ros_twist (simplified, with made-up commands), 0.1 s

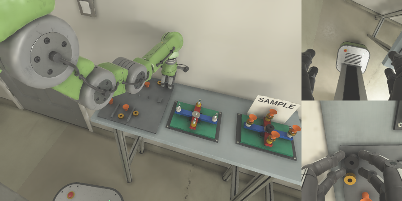R 592 -411 35, 6 -1 -100, -98 18 -6, 23, tips 18 -19 146, 18 20 147, -18 20 146, -18 -19 146. L 416 94 168, 0 0 -100, 17 -98 0, 126, tips 18 74 147, 18 -74 147, -18 -74 147, -18 74 147. Base. Camera -157 -431 721, 67 10 -74, 15 -99 0

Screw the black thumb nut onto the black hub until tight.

right_twist: {linear: {x: 0.000, y: -0.001, z: -0.018}, angular: {x: 0.00, y: 0.00, z: 0.00}}
right_gripper: {position: 0.014}
right_thumb: {thumb_x: 0.000, thumb_y: 0.010, thumb_z: 0.000}
right_index: {index_x: 0.000, index_y: 0.000, index_z: 0.000}
right_middle: {middle_x: 0.000, middle_y: -0.011, middle_z: 0.001}
right_ring: {ring_x: 0.000, ring_y: 0.013, ring_z: 0.001}
left_twist: {linear: {x: 0.000, y: 0.000, z: 0.000}, angular: {x: 0.00, y: 0.00, z: 0.00}}
left_gripper: {position: 0.126}
left_thumb: {thumb_x: 0.000, thumb_y: 0.000, thumb_z: 0.000}
left_index: {index_x: 0.000, index_y: 0.000, index_z: 0.000}
left_middle: {middle_x: 0.000, middle_y: 0.000, middle_z: 0.000}
left_ring: {ring_x: 0.000, ring_y: 0.000, ring_z: 0.000}
cmd_vel: {linear: {x: 0.000, y: 0.000}, angular: {z: 0.00}}
